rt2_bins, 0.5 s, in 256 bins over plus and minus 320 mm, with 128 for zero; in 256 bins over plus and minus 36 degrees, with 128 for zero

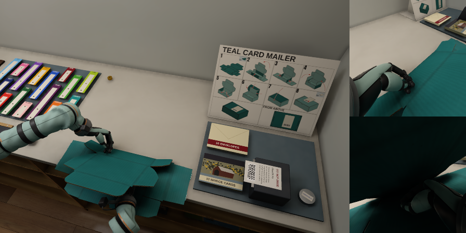R 448 0 858, 42 82 -40, 89 -44 4, 0, tips 13 35 104, 18 42 105, 4 38 102. L 509 67 881, -52 -40 -75, -85 28 44, 0, tips 11 -49 101, 19 -40 102, 4 -33 96. Base. Camera 181 -302 1617, 59 19 -79, 27 -96 -2

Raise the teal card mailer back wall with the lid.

0 128 128 128 128 128 128 255 128 128 128 128 128 128 128 128 128 128 128 128 128 128 128 255 130 117 121 127 135 125 129 132 126 128 128 128
